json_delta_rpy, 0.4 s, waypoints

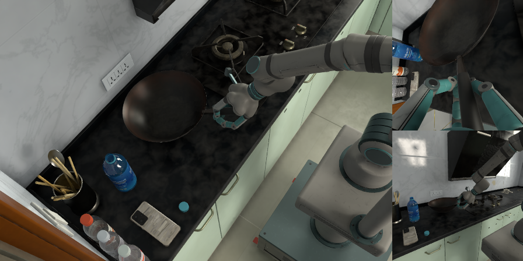R 519 117 921, 55 42 -72, -45 -58 -68, 0, tips 0 0 175, -1 17 177, -11 6 169. Camera 59 656 2047, 37 -35 -86, -80 -60 -10

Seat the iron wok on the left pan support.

{"arm": {"position": {"x": 0.9, "y": -3.2, "z": 53.5}, "rotation": {"roll": -0.9, "pitch": -7.6, "yaw": 1.4}, "grip": 0.11, "thumb": {"thumb_x": 0.0, "thumb_y": 20.0, "thumb_z": -15.5}, "index": {"index_x": -29.6, "index_y": -34.7, "index_z": -31.5}, "middle": {"middle_x": 14.0, "middle_y": -8.2, "middle_z": -9.9}}}
